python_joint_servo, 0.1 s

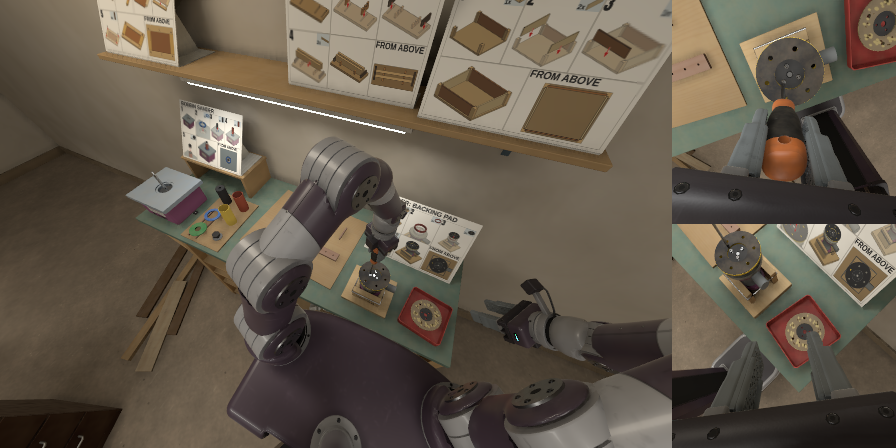R joints 40 2 31 127 59 42 33, 324 -245 380, 33 47 -82, 82 -58 -1, 44. L joints -20 15 32 100 0 33 168, 399 63 335, 1 0 -100, -54 -84 0, 33. Torso joints 967. Base. Camera 10 30 975, 55 25 -80, 42 -91 0
right.servo_j([0.702, 0.030, 0.537, 2.210, 1.030, 0.729, 0.574])
right.gripper.move(0.044)
left.servo_j([-0.356, 0.266, 0.557, 1.739, -0.005, 0.573, 2.929])
left.gripper.move(0.033)
torso.move(0.967)
base.move(0.000, 0.000, 0.000)

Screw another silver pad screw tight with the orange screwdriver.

left.servo_j([-0.355, 0.263, 0.558, 1.742, -0.003, 0.570, 2.926])
left.gripper.move(0.000)
